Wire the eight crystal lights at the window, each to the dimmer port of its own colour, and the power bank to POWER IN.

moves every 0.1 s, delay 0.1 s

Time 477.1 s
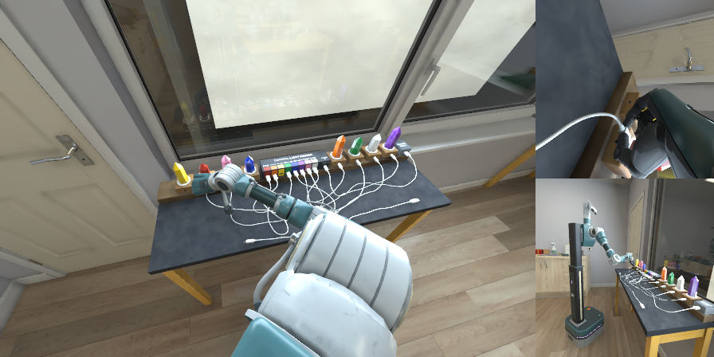C549 R439655372485580559402498478001t518535606i519557608m507545563r490543556l478541551e541623313 E442548

R502512500500497500500
R501512500500497500500
R501510499500497500500
R501507499
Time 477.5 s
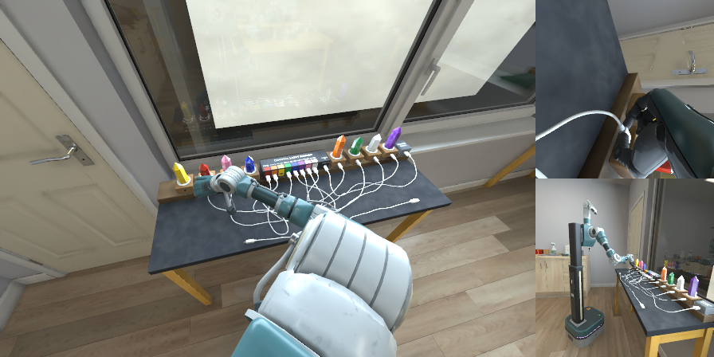C549 R439659373483580558403499474001t518535606i519557608m507545563r490543556l478541551e542622314 E442548

R500504500500499500500
R499501501
R499499502
R500499502
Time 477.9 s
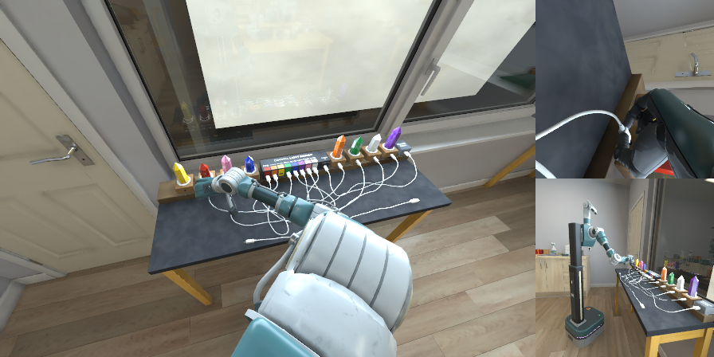C549 R439661373482580558404498473001t518535606i519557608m507545563r490543556l478541551e541622314 E442548

R500499502
R500499502
R500499501
R500499501
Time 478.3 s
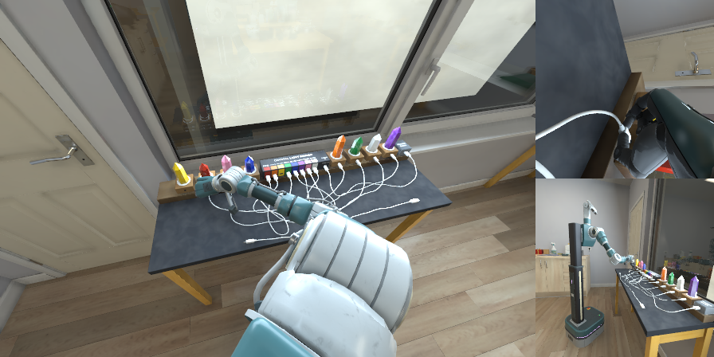C549 R439661374482580558404498473001t518535606i519557608m507545563r490543556l478541551e541621315 E442548

hold
R500499501
hold
hold
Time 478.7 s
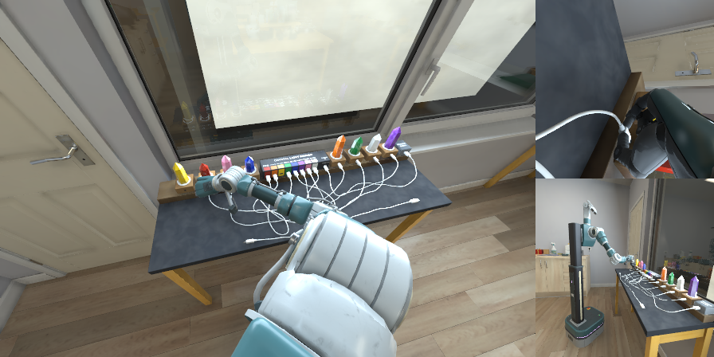C549 R439661375482580558404498473001t518535606i519557608m507545563r490543556l478541551e541621316 E442548

R500499502t502525482i506475479
R500498503501499500500t502526481i506475478
R500498504
R499498505
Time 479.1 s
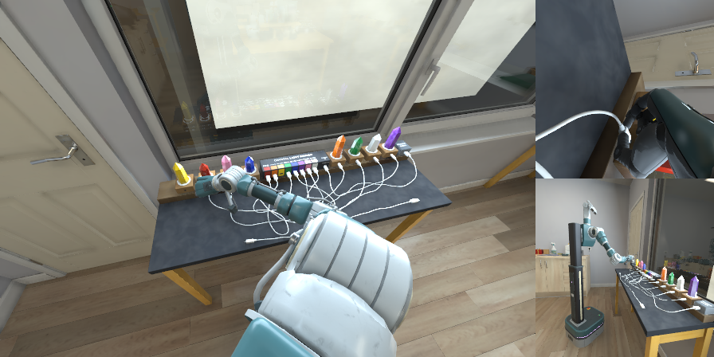C549 R439661375482580558404498472001t518535606i519558608m507545563r490543556l478541551e541621316 E442548

R499498505
R500498505500499500500
R500498506e498499502
R500498507
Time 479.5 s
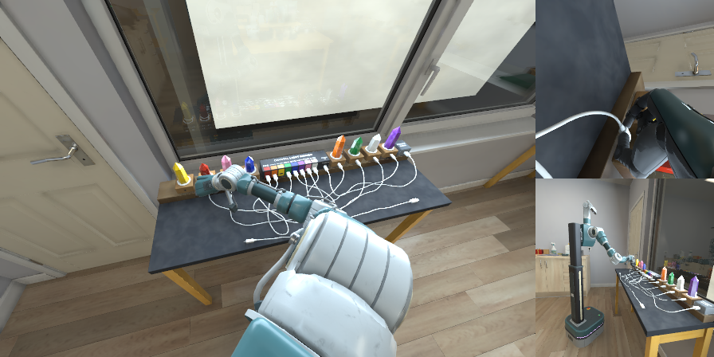C549 R438661376481580557404498471001t517535606i519558608m507545563r490543556l478541551e540620317 E442548

hold
hold
R499499506
hold
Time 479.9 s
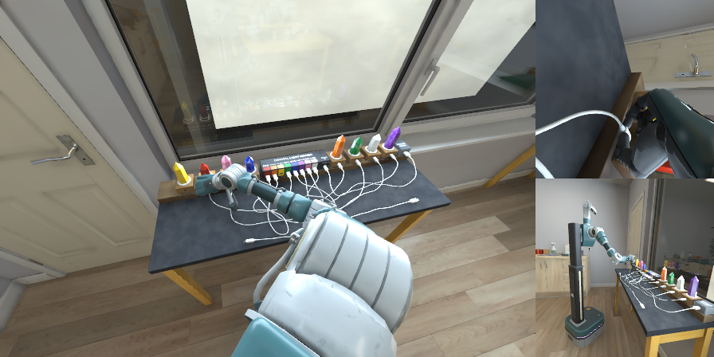C549 R438661377481580557405498470001t517535606i519558608m507545563r490543556l478541551e540620317 E442548

hold
R499498507
R499498507
R500498507
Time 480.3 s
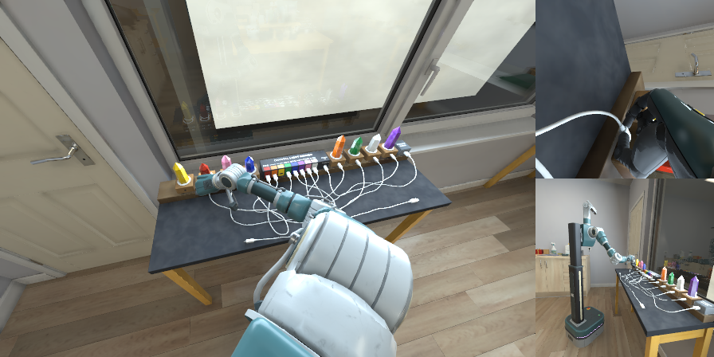C549 R438661377481580557405498470001t518535606i519558608m507545563r490543556l478541551e540620317 E442548

R500498507
R500498508
hold
R499498508
